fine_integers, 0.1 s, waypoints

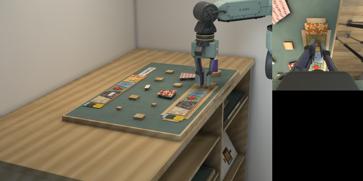R 498 -165 50, 0 0 -100, -99 14 0, 14. Camera 261 1292 527, 30 -89 -33, -95 -31 -4
49817,-16486,4987,20581,-23735,-15,1407

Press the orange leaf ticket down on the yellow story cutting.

49823,-16493,4045,20585,-23720,-3,1409
